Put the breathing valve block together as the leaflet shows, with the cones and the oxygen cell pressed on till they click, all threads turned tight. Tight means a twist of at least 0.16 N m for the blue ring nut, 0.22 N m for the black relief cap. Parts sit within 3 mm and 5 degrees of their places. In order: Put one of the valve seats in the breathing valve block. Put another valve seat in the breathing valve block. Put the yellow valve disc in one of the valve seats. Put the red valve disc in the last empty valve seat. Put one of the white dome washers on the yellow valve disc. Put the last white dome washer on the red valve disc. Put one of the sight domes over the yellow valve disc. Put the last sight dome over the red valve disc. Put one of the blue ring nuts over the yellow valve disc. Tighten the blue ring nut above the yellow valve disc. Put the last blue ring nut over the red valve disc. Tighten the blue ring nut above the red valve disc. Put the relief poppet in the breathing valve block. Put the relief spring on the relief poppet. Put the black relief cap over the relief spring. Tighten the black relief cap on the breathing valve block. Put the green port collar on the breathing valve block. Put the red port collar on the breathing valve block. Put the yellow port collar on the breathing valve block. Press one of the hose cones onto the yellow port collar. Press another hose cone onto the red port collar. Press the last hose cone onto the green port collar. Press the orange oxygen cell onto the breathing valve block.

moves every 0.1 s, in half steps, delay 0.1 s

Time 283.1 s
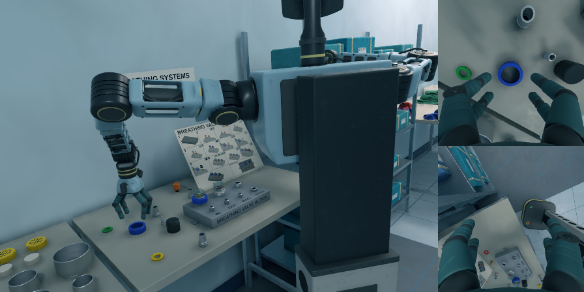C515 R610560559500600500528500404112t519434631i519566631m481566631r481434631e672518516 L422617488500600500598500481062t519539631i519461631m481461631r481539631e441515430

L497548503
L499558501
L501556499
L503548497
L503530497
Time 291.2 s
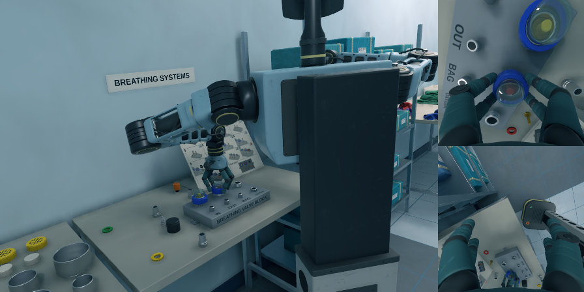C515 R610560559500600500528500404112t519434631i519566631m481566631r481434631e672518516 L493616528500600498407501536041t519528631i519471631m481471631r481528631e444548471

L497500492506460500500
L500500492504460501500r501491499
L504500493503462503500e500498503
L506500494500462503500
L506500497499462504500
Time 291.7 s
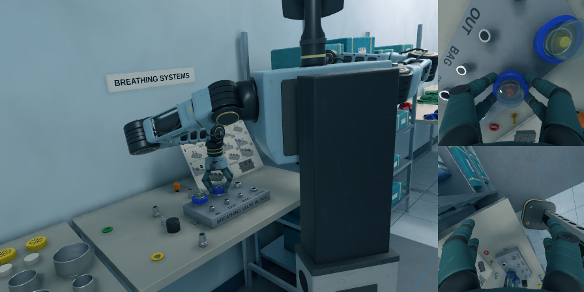C515 R610560559500600500528500404112t519434631i519566631m481566631r481434631e672518516 L493616527500600501400500508040t519528631i519471631m481471631r481529631e443548470

L504502501497460503500
L503500503496460501500
L500500503497460497500
L497500503497462497500
L494502500500460497500
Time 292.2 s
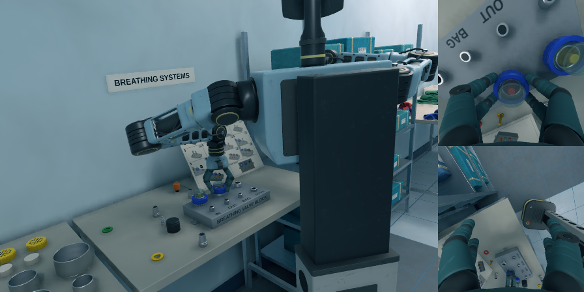C515 R610560559500600500528500404112t519434631i519566631m481566631r481434631e672518516 L494616528499600499402499479040t519529631i519472631m481472631r481529632e444549471

L494502497501472499500i501509498m501510498r501489498
L496502496503522500500
L500502497503582500500
L500502497501628501500
L500502497500648500500
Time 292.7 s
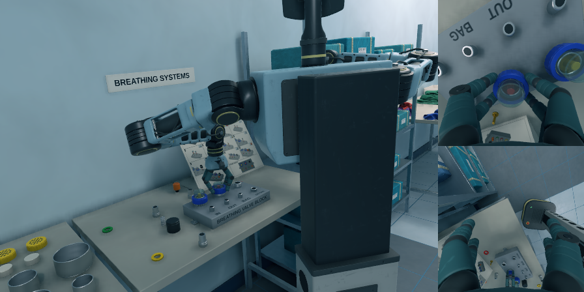C515 R610560559500600500528500404112t519434631i519566631m481566631r481434631e672518516 L493616527500600500401500490041t519529631i519471631m481471631r481529632e444548471

L500502497500654500500
L499502499500656500500e499486507
L499502499500656500500
L499502499500656500500
L499502499499656501500
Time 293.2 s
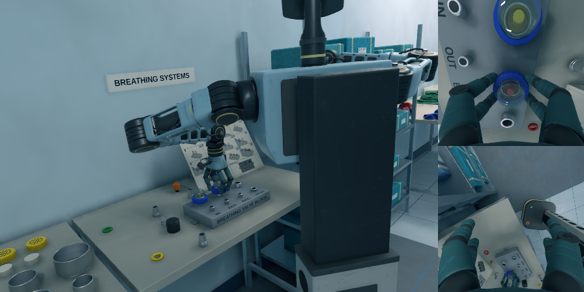C515 R610560559500600500528500404112t519434631i519566631m481566631r481434631e672517516 L493616527500600500446500584041t519528631i519471631m481471631r481529632e443546472

L500502500499656501500
L500502500500656500500
L501502499499654499500
L501502499500654500500
L501502499500654500500i501510498m501511498r501490498
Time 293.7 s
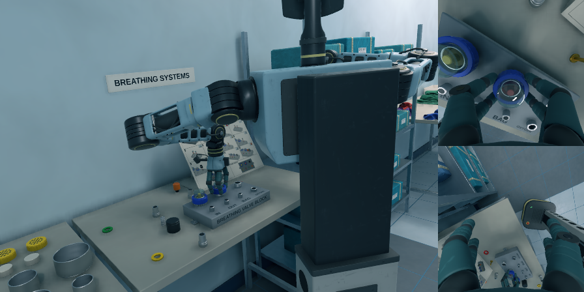C515 R610560559500600500528500404112t519434631i519566631m481566631r481434631e672517516 L494616527500600500551501586041t519528631i519471631m481471631r481529631e443545473

L501502499500656500500e499488507
L501502499500656500500
L500502497500656500500
L500502497500656500500i501510498m501511497r501490498
L500502497499656499500
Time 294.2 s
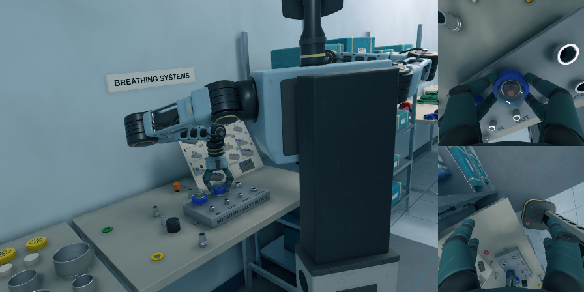C515 R610560559500600500528500404112t519434631i519566631m481566631r481434631e672517516 L494616527500600500600500493040t519528631i519471631m481471631r481529631e443543473

L500502497499656499500
L500502497500654500500
L500502497500654500500
L500502497500656500500i501510498m501511498r501490498e500488508
L500502497499656501500i501510498m501511498r501490498
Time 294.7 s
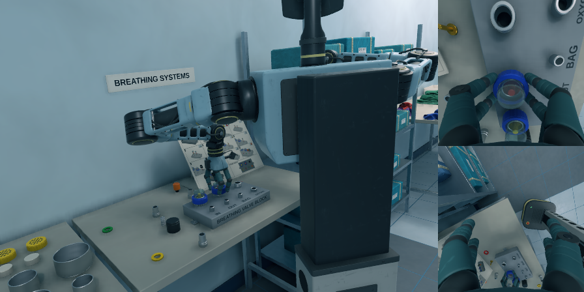C515 R610560559500600500528500404112t519434631i519566631m481566631r481434631e672517516 L494616527500600500539500408040t519528631i519471631m481471631r481529631e443541474

L500502497500656500500i501510498m501511498r501490498
L500502497500648500500i501510498m501511498r501490498
L500502497499606499500i501510498m501511498r501490498
L500502497499558501500i501510498m501511498r501490498
Li501510498m501511498r501490498
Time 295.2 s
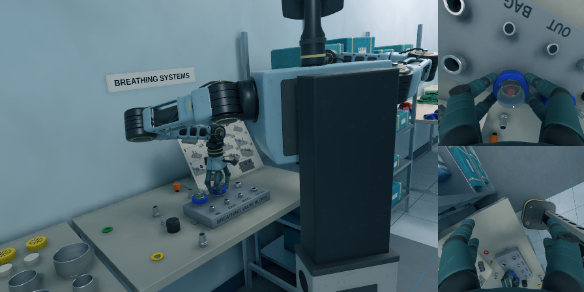C515 R610560559500600500528500404112t519434631i519566631m481566631r481434631e672518516 L494616527500600500445500416040t519528631i519471631m481471631r481529631e443540475

Li501510498m501511498r501490498
Li501510498m501511498r501490498
L500502497500502500500i501510498m501511498r501490498
Li501510498m501511498r501490498
Li501510498m501511498r501490498
Lt500497500i501505499m501505499r501495499
Lt500501500i500499500m500499500r500501500
Lt500502500i500498500m500498500r500502500
Lt500504500i500496500m500496500r500504500
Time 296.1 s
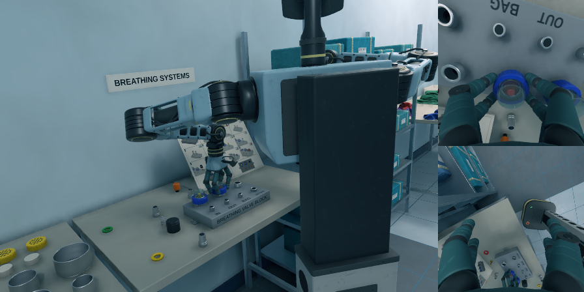C515 R610560559500600500528500404112t519434631i519566631m481566631r481434631e672518516 L494617527499600500441499419043t519530631i519470631m481470631r481530631e443540475

Lt500505500i500496500m500496500r500505500
Lr500504500
Lt500502500r500503500
hold
L500498500500476500500t500501500i500499500
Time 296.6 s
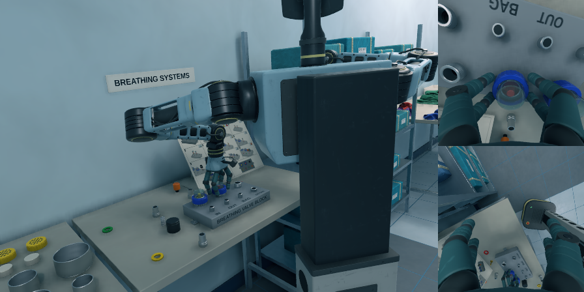C515 R610560559500600500528500404112t519434631i519566631m481566631r481434631e672518516 L493617527499600500441499419051t519534631i519466631m481466631r481535631e443540475

L500498500500432500500
L500498500500390500500
L500500497501366501500
L500500497501360501500
L500500497503358500500m500499500e501504499
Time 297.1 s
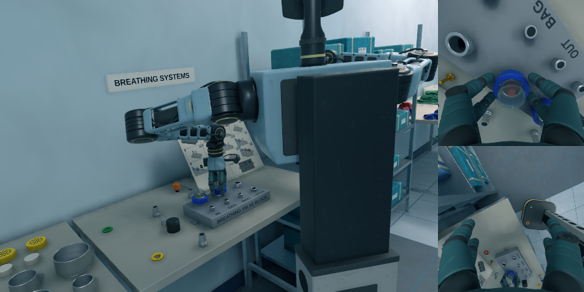C515 R610560559500600500528500404112t519434631i519566631m481566631r481434631e672518516 L493617527499600499508499400053t519535631i519466631m481466631r481535631e443541474

L500498497503358500500
L500498497503356500500
L501498499500356500500
L501500499500356500500
L501500499500358500500
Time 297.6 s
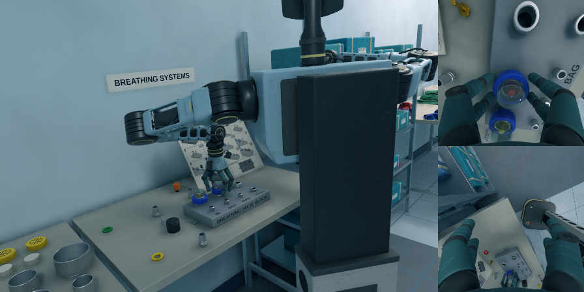C515 R610560559500600500528500404112t519434631i519566631m481566631r481434631e672517516 L493617527500600499590500456053t519535631i519466631m481465631r481535631e443543474

L500500497501358501500
L500500497501358501500e500502500
L500498497501358501500
L499498499501358501500
L501498499501358501500
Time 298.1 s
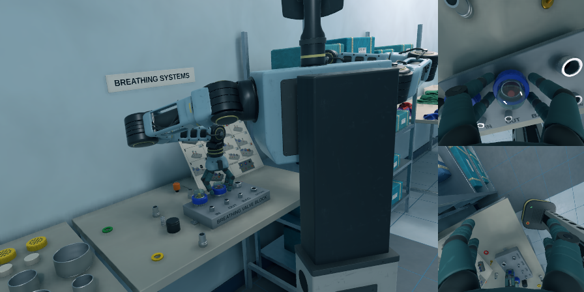C515 R610560559500600500528500404112t519434631i519566631m481566631r481434631e672518516 L493617527500600500584501555053t519535631i519466631m481465631r481535631e443544473

L501500499500356500500
L501500499500356500500
L500500497500356500500
L499500499501358501500
L500500497501358501500
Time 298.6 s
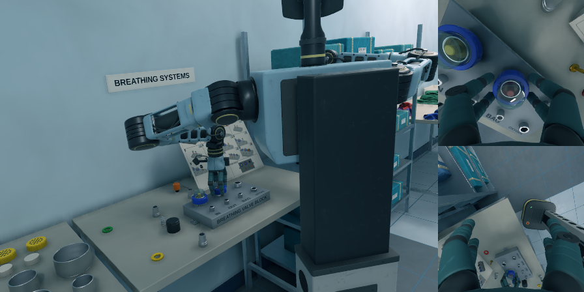C515 R610560559500600500528500404112t519434631i519566631m481566631r481434631e672518516 L493617527500600499495501600053t519535631i519466631m481465631r481535631e443546472

L500500497501358501500
L501498499501382501500t500495500i500505500m500505500r500495499e501504501
L501498499500426500500
hold
Lt500495500i500505500m500505500r500495500
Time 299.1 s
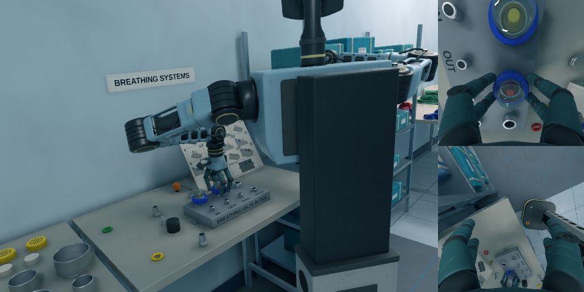C515 R610560559500600500528500404112t519434631i519566631m481566631r481434631e672518516 L494617527500600500430500571045t519531631i519469631m481469631r481531631e443547472

L500500497t499500500i500499500m500500501
Li500501500m500501500r500499500
Lt500496499i500507499m500507499r500495499
Lt500493499i500512498m500512498r500491498
L500500497500524500500i500511498m500511498
L500500497500570500500
L499500499500610500500i500509498m500509498r500491498
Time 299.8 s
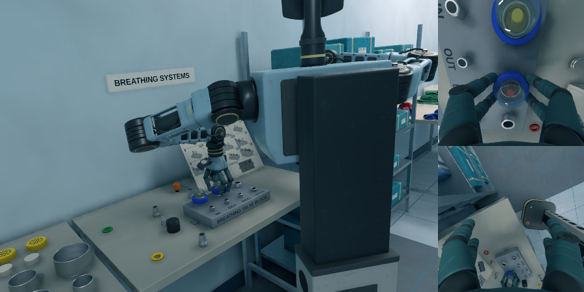C515 R610560559500600500528500404112t519434631i519566631m481566631r481434631e672518516 L494617527500600499434500575042t519530631i519471631m481471631r481530631e443547472

L499500499500634500500
L499500499500642500500
L500500497500644500500
L500500497500646500500
L500500497499646499500
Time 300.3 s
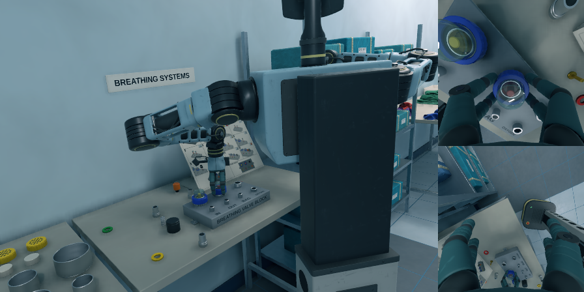C515 R610560559500600500528500404112t519434631i519566631m481566631r481434631e672518516 L493617527499600500524500597042t519530631i519471631m481471631r481529630e443545472

L500500497499646499500e500488508
L500500497499644499500
L501500499500644500500
L500500497500644500500
L500500497500644500500
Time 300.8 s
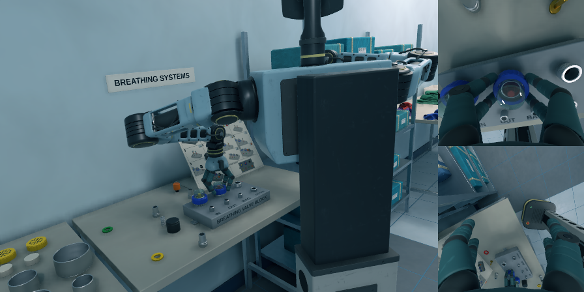C515 R610560559500600500528500404112t519434631i519566631m481566631r481434631e672517516 L493617527499600499596501527042t519530631i519471631m481471631r481529630e443543473

L500500497499644499500
L500500497499646499500
L500500497499646499500
L500500497500646500500e500488508
L500500497500644500500
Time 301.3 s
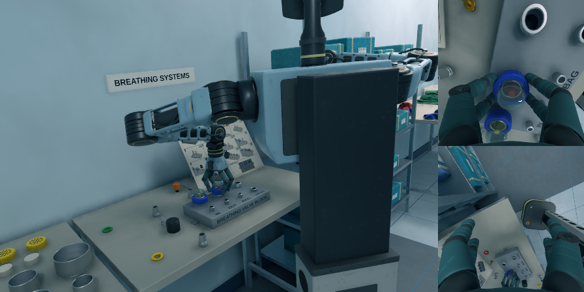C515 R610560559500600500528500404112t519434631i519566631m481566631r481434631e672517516 L493617527500600499578500438042t519530631i519471631m481471631r481529630e443542474

L500498497500644500500
L501498499499644499500
L500500497499644499500
L499500499500644500500
L500500497500620500500
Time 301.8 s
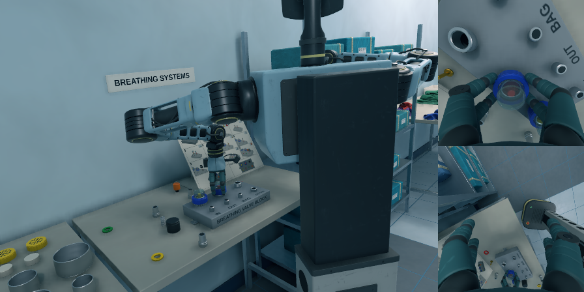C515 R610560559500600500528500404112t519434631i519566631m481566631r481434631e672517516 L493617527500600500475500403042t519529631i519471631m481470631r481529630e443540474

L500498497499576501500
hold
hold
hold
hold
